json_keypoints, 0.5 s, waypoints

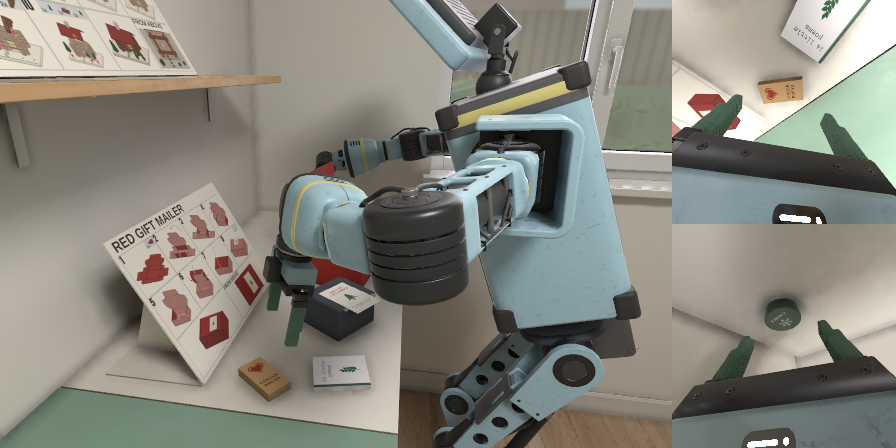R 702 -423 53, 48 -15 -87, 29 96 -1, 90. L 385 388 124, 15 15 -98, -67 74 1, 110. Base. Camera 85 968 535, 31 -89 -34, -94 -34 2
{"right": {"points": [644.7, -405.1, 157.2, 685.9, -476.0, 53.7, 717.9, -370.4, 52.9]}, "left": {"points": [367.0, 370.2, 241.2, 341.5, 435.9, 124.2, 428.7, 339.5, 123.4]}, "base": [0.0, 0.0, 0.000]}

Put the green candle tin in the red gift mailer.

{"right": {"points": [656.2, -407.4, 123.2, 697.3, -478.3, 19.7, 729.3, -372.7, 18.9]}, "left": {"points": [365.9, 370.5, 240.3, 342.1, 436.6, 123.4, 428.2, 339.2, 123.0]}, "base": [0.1, -0.2, 0.000]}
